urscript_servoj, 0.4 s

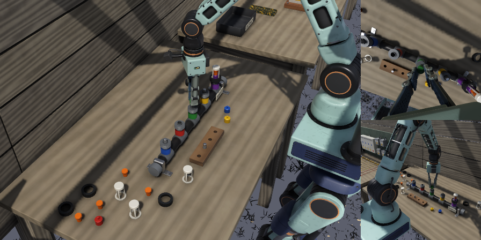R joints 2 27 16 111 -10 44 -25, 475 87 136, 0 0 -100, 70 -71 0, 21. Torso joints 416. Base. Camera -97 1059 1004, 41 -64 -65, -85 -53 -1
servoj([0.0391, 0.4734, 0.2807, 1.9318, -0.1790, 0.7639, -0.4388])
rq_move(216)
set_torso([0.416])
set_base([0.000, 0.000, 0.0000])

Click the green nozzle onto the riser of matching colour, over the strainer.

servoj([0.0310, 0.4997, 0.2722, 1.9398, -0.1901, 0.7280, -0.4294])
rq_move(255)
